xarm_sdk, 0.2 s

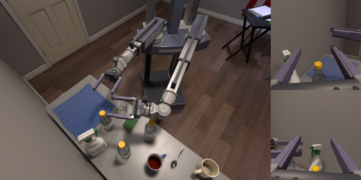R 636 -519 341, 92 -33 21, -33 -94 0, 80. L 706 -485 301, -19 -98 4, -98 19 0, 80. Camera 1027 -388 868, -58 3 -81, 8 100 -2
right.set_servo_cartesian([636.4, -518.6, 340.9, -0.2, -77.7, 160.8])
right.set_gripper_position(847)
left.set_servo_cartesian([705.9, -485.3, 300.8, -2.8, -87.4, 81.8])
left.set_gripper_position(850)

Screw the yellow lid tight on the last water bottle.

right.set_servo_cartesian([636.5, -518.6, 342.5, -0.6, -77.5, 161.2])
left.set_servo_cartesian([706.4, -484.7, 302.4, -2.6, -87.3, 81.7])
